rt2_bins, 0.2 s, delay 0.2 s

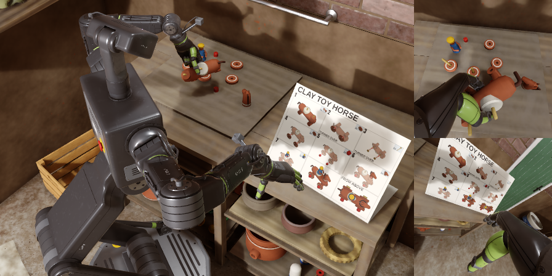R 354 -347 197, 0 0 -100, 100 0 0, 96, tips 15 -12 123, 21 106 124, 4 106 125, -13 107 122, -28 104 102. L 417 356 134, 6 -67 -74, -50 -67 55, 50, tips 14 -13 124, 24 -78 125, 7 -78 125, -10 -42 56, -22 -42 51. Base. Camera -204 -1163 1359, 28 66 -70, 91 -41 -3

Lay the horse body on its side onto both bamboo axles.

0 128 128 128 128 128 128 0 128 128 128 128 128 128 128 128 128 128 128 128 128 128 128 127 140 129 150 120 110 163 128 128 128 128 128 128 128 128 128 128 128 128 128 128 128 128 128 128
